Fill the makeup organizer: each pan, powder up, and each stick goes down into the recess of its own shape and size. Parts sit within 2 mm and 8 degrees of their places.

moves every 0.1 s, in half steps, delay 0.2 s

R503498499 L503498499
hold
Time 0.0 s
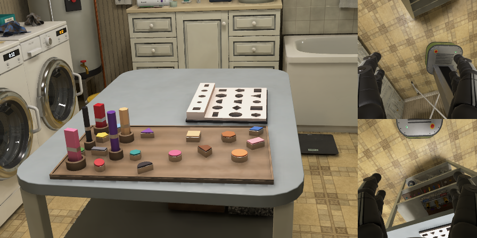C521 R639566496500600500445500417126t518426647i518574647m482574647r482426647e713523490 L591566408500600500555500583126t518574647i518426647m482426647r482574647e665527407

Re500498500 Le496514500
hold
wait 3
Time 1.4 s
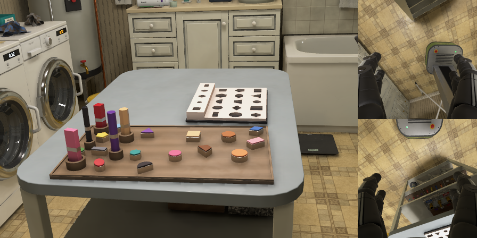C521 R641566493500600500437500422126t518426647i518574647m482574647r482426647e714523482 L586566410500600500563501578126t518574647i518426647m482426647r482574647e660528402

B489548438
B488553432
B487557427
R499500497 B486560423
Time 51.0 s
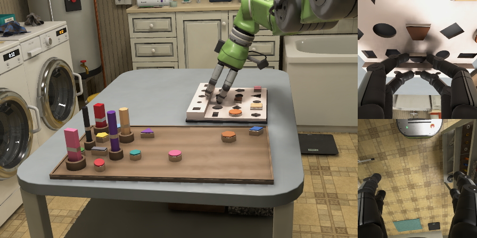C521 R640566445500600500406500533126t518426647i518574647m482574647r482426647e652523371 L520588526459591509479501402029t518523647i518478647m482486644r482514645e555522444

Lt500505500i500494500m500491501r500509501
Lt500505500m500491502r500509502
Lt500505500i500495501m500493502
Lt501503500m500496501r500504501
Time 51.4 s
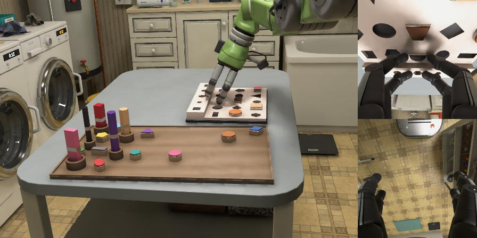C521 R640566445500600500406500533126t518426647i518574647m482574647r482426647e652523371 L520588526459591509479500402034t518526647i518475646m482482645r482518645e555523444

Li500496500
Lt500499500i500498500m500498500r500502500
Lt500498499i500503499m500503499r500498499
L501498498t500494499i500509498m500508498r500493498
L500488496500502500500
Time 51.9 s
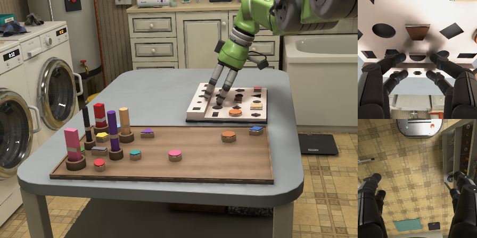C521 R640566445500600500406500533126t518426647i518574647m482574647r482426647e652523371 L520588526459591509479500402042t519530646i518471646m482474646r482526647e555523444

L500470493500504500500i500506499
L498450485500518500500t500502501i500495502m500493502r500506502
L495434469500540500500i500494502m500492502r500507502
L492434451499560502500t500502501
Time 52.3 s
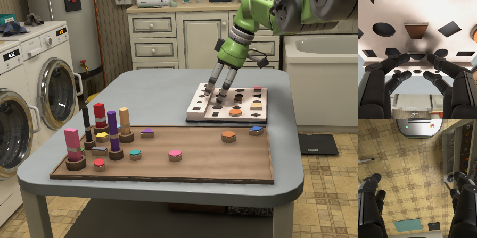C521 R640566445500600500406500533126t518426647i518574647m482574647r482426647e652523371 L520586525459591509478500402029t519524646i518479645m482481645r482520645e555522442

L489444440501574503500
L486460433500580500500
L484470430500582500500
L485480428500582500500
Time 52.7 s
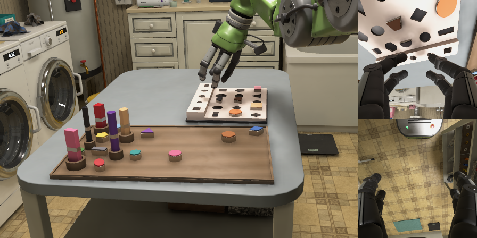C521 R640566445500600500406500533126t518426647i518574647m482574647r482426647e652523371 L519574517465590525443500418037t519527647i518474646m482474647r482526647e555527426

L487490425499584502500
L493498421497584501500
L500504418498584499500
L507508418498584499500
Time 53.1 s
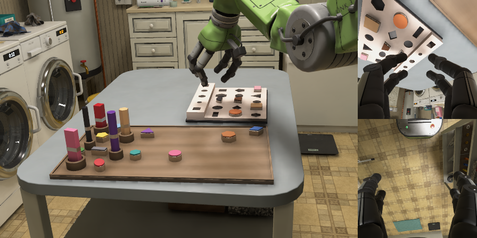C521 R640566445500600500406500533126t518426647i518574647m482574647r482426647e652523371 L516570503484590540407500464037t519527647i518474646m482474647r482526647e554531408

L512512418500584500500
L517520421500582500500
L523528423498582499500
L525534431498576499500
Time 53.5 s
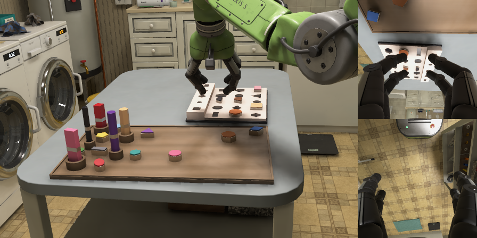C521 R640566445500600500406500533126t518426647i518574647m482574647r482426647e652523371 L518571487509591541403499522037t519527647i518474646m482473647r482526647e555532399

L524538440498566499500
L520540454498550499500
L516534470500534500500
L510524483500518500500
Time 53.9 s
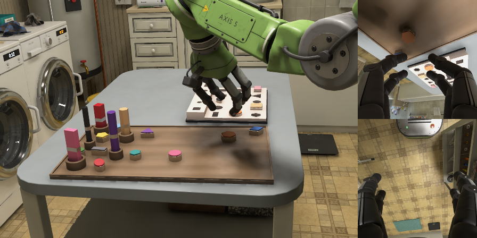C521 R640566445500600500406500533126t518426647i518574647m482574647r482426647e652523371 L523578472529591531428499569037t519527647i518474646m482473647r482526647e556533396

L503510490
L500502496498502499500
hold
L501498498500500500500
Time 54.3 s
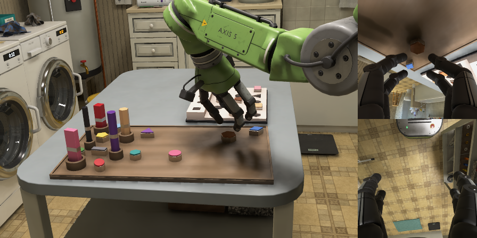C521 R640566445500600500406500533126t518426647i518574647m482574647r482426647e652523371 L525583468533591526440500580037t519527647i518474646m482473647r482526647e557534396

L501504498
L501514498
L501518498500502500500
L501514498
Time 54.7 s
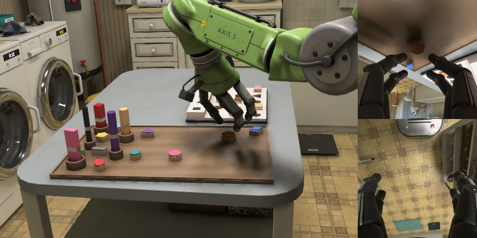C521 R640566445500600500406500533126t518426647i518574647m482574647r482426647e652523371 L525584468534591525440500580037t519527647i518474646m482473647r482526647e556534396

L501512498
L499512497
L500510496
L502508497
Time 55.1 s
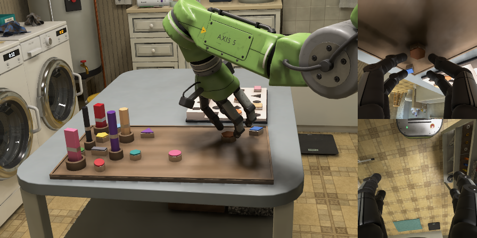C521 R640566445500600500406500533126t518426647i518574647m482574647r482426647e652523371 L525587468534591525441500580037t519527647i518474646m482473647r482526647e556535396

L501504498
hold
hold
hold
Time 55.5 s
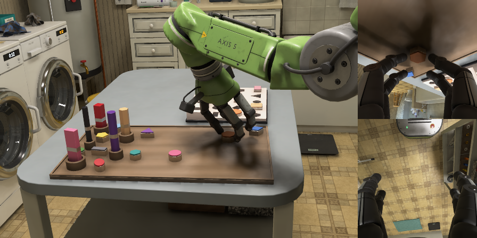C521 R640566445500600500406500533126t518426647i518574647m482574647r482426647e652523371 L525589468534591525441500580037t519527647i518474646m482473647r482526647e556536396

Lt500494500i500505500m500506500r500495500
Lt500489500i500510500m500510500
Lt500495500i500505500m500505500r500495500
Lt500498500i500500499m500505500r500495500
Lt500500499i500500499m500503500r500495500
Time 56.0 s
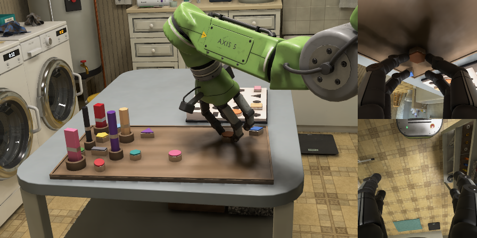C521 R640566445500600500406500533126t518426647i518574647m482574647r482426647e652523371 L525589468534591525441500580027t519521647i518478647m482478647r482523647e556536396

Lt500496499i500505499m500503499r500497499
Lt500493498i500511498m500507498r500494498
Li500510498m500506498r500495498
L500488500500498500500t500493498
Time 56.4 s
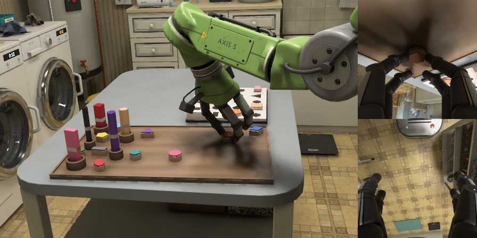C521 R640566445500600500406500533126t518426647i518574647m482574647r482426647e652523371 L525589468534591525441500580026t519520647i518478647m482483646r482517646e556536396

L500468504500494500500
L501450526502480501500
L501442557500458500500
L502448587500438500500
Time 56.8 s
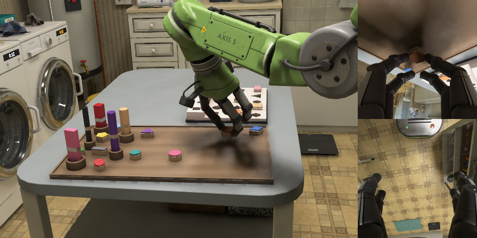C521 R640566445500600500406500533126t518426647i518574647m482574647r482426647e652523371 L525585469533591526438500578025t519519647i518479647m482488645r482513645e556535396

L500462609500424500500
L499480618500416500500
L498490620502412501500
L496496619503412502500
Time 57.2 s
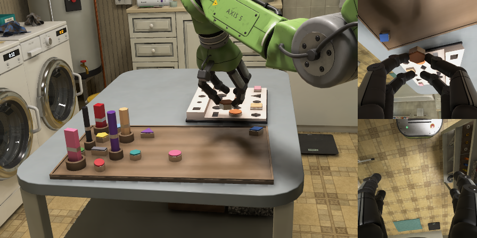C521 R640566444500600500406500533126t518426647i518574647m482574647r482426647e652523371 L524576489518591537410500543025t519519647i518479647m482489645r482513645e555533400

L497498617503412502500
L498502616502412501500
L498506613502412501500
L498516604503418502500
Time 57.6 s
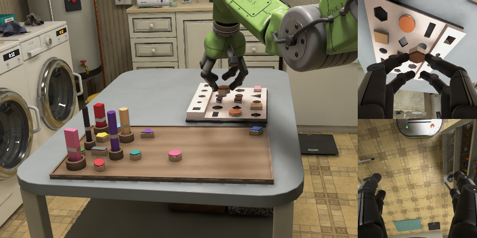C521 R640566445500600500406500533126t518426647i518574647m482574647r482426647e652523371 L523576514492591541402500481025t519519647i518478647m482489645r482513645e552531414

L499526591503430502500
L501530568502446501500
L500528542502464501500
L500520519502482501500
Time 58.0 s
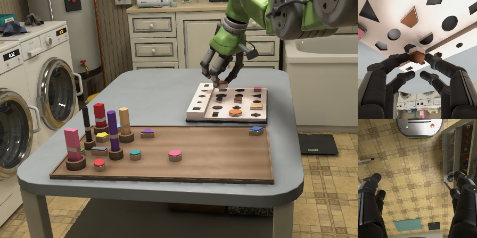C521 R640566445500600500406500533126t518426647i518574647m482574647r482426647e652523371 L522580533474591532423500437025t519519647i518478647m482489645r482513645e553524437

hold
L500500496502498501500
hold
hold
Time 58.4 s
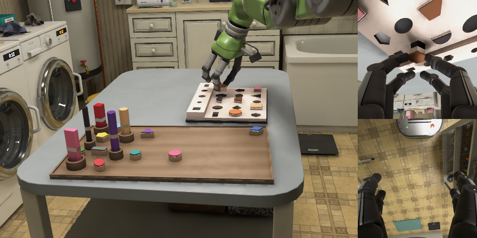C521 R640566445500600500406500533126t518426647i518574647m482574647r482426647e652523371 L522584539468591528435500424025t519519647i518478647m482489645r482513645e553521445

L502508497508502510500
L503516495515502518500
L504518493514500515500
L503508495
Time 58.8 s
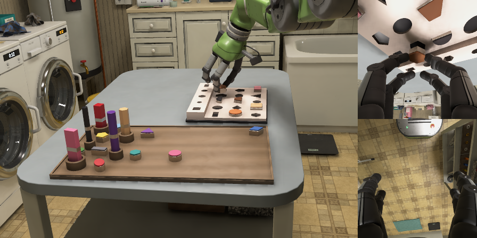C521 R640566445500600500406500533126t518426647i518574647m482574647r482426647e652523371 L522586539464588531434500425025t519519647i518478647m482489645r482513645e554522444

L503504495502500504500
L504502493499500502500
L502502497496500495500
L500502500492500490500
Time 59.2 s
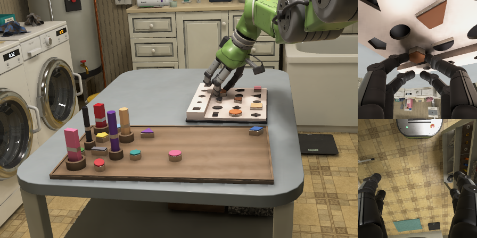C521 R640566444500600500406500533126t518426647i518574647m482574647r482426647e652523371 L522587539460585535435500424025t519519647i518478647m482489645r482513645e556526440

L496502502489500487500
L495502501489500487500
L496502500493500491500
hold
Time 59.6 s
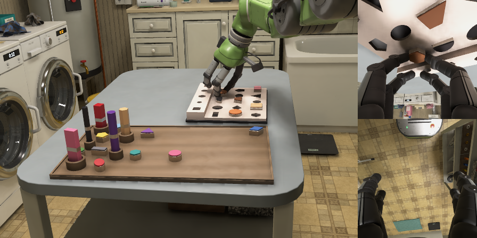C521 R640566445500600500406500533126t518426647i518574647m482574647r482426647e652523371 L522588539466589530435500424024t519519647i518479647m482489645r482513645e554524443

hold
L501498498
hold
hold
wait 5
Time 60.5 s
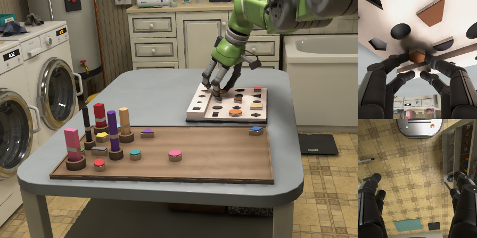C521 R640566445500600500406500533126t518426647i518574647m482574647r482426647e652523371 L522588539468591528435500424025t519519647i518479647m482489645r482513645e553522445

Lt500494498
Lt500497499i500504499
L501500498t500501500i500499500
Lm500499500r500501500
Lt500502500i500498500m500498500r500502500
Lt500502500i500498500m500497500r500503500
Lt500504500i500496500m500496500r500504500
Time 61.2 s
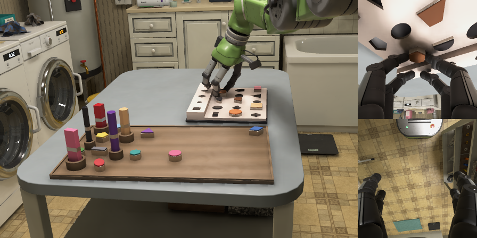C521 R640566445500600500406500533126t518426647i518574647m482574647r482426647e652523371 L522588539468590528435500424027t519521647i518477647m482488645r482514645e553522445

Lt500506500i500494500m500490501r500508501
Lt500506500i500494500m500490501r500508501
Li500495500m500492501r500506501
Lt500503500i500496500m500496501r500504501
Lt500500501i500501500m500498501
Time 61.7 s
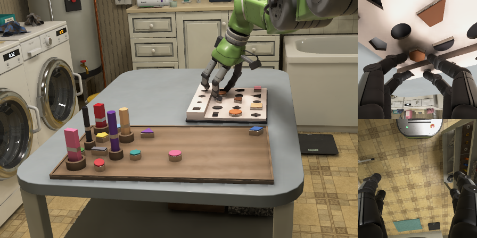C521 R640566445500600500406500533126t518426647i518574647m482574647r482426647e652523371 L522588539468590528435500424036t518526646i518473646m482480645r482521645e553522445

Lt500497500i500504500m500503500r500497500
Lt500494499i500508499m500507499r500493499
L501498498500500500500i500508498m500507498r500493498
L500486496t500501500i500500501m500496501r500504501
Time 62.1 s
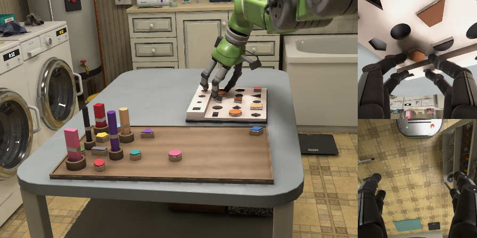C521 R640566445500600500406500533126t518426647i518574647m482574647r482426647e652523371 L522588539468591528435500424036t518526647i518474646m482477646r482523646e553522445

L500468493500498500500t500503501
L493450473500486500500i500497501
L483438446500472500500
L473444416500456500500
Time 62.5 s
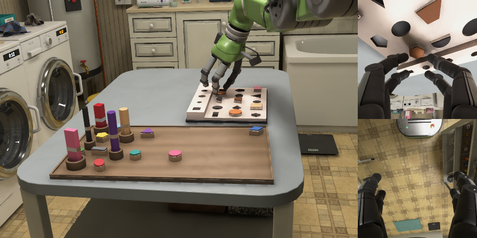C521 R640566445500600500406500533126t518426647i518574647m482574647r482426647e652523371 L521585538468591527436500423033t518525646i518476647m482476647r482524647e553521445

L463458394500442500500
L459476382499434502500
L461486379497432501500
L460494376497432501500
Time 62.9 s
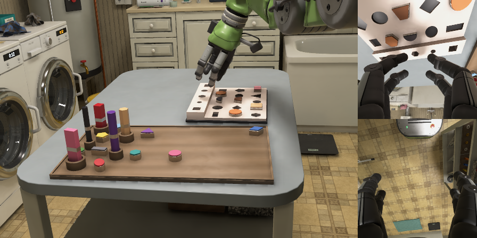C521 R640566445500600500406500533126t518426647i518574647m482574647r482426647e652523371 L516575523462591518459501409034t518525647i518475646m482475647r482525647e553522435

L460498376497432501500
L460500376497432501500
L463500375498430499500
L463502375498430499500
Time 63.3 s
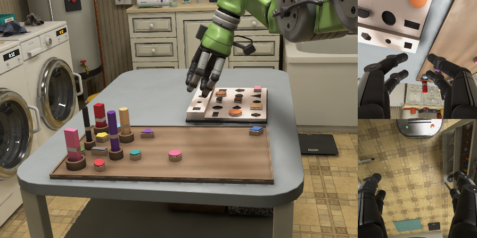C521 R640566445500600500406500533126t518426647i518574647m482574647r482426647e652523371 L507574495458591496511501401034t518525647i518475646m482475647r482525647e553522424

L463504375497430501500
L463510375497432501500e494504459
L464518376497432501500e495510462
L469524388497438501500e496508467
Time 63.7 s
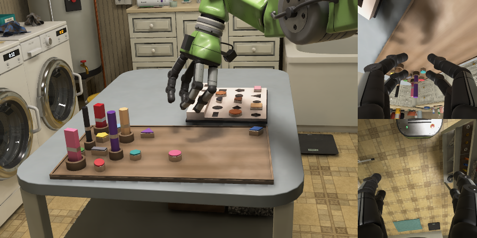C521 R640566445500600500406500533126t518426647i518574647m482574647r482426647e652523371 L499574469465591477556501417034t518525647i518475646m482475647r482525647e552521414

L473528405497446501500e495504476
L481530430498460499500
L488528453500476500500
L494518475499488502500
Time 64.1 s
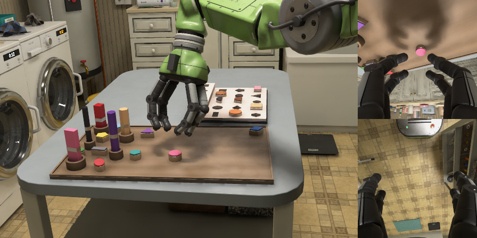C521 R640566445500600500406500533126t518426647i518574647m482574647r482426647e652523371 L493580447478591465585500447034t518525647i518475646m482475647r482525647e551523406

L500508488
hold
hold
L501500498
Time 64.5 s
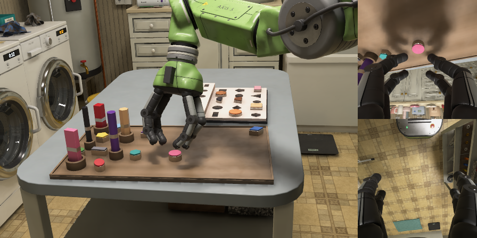C521 R640566445500600500406500533126t518426647i518574647m482574647r482426647e652523371 L492583443480591462589500454034t518525647i518475646m482475647r482525647e551524405

L499508497
L499516497
L501516498
L501512498
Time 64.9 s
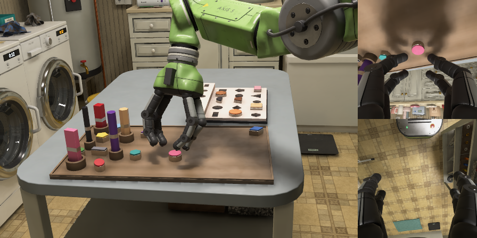C521 R640566445500600500406500533126t518426647i518574647m482574647r482426647e652523371 L492585443480590462589500454034t518525647i518475646m482475647r482525647e551524405

L502510497
L502512497
L502512497
L501508498
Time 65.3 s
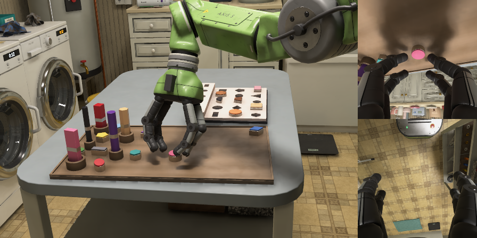C521 R640566445500600500406500533126t518426647i518574647m482574647r482426647e652523371 L492588443480590462589500454034t518525647i518475646m482475647r482525647e551525405

hold
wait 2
Lt500494500i500505500m500506500r500495500
Lt500489500i500510500
Lt500495500i500506500m500506500r500494500
